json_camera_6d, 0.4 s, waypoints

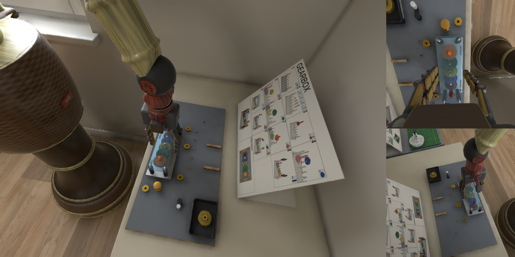R -96 47 602, -7 56 82, -98 -17 3, 71. Base. Camera 606, 6 -57 -82
{"arm": {"position": [-0.096, 0.047, 0.602], "rotation": [-0.162, 0.807, -0.568, -0.984, -0.174, 0.034], "gripper": 0.071}, "base": [0.000, 0.000, 0.000]}

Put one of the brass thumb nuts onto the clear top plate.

{"arm": {"position": [-0.094, 0.032, 0.581], "rotation": [-0.148, 0.809, -0.568, -0.986, -0.162, 0.026], "gripper": 0.031}, "base": [0.001, 0.000, 0.000]}
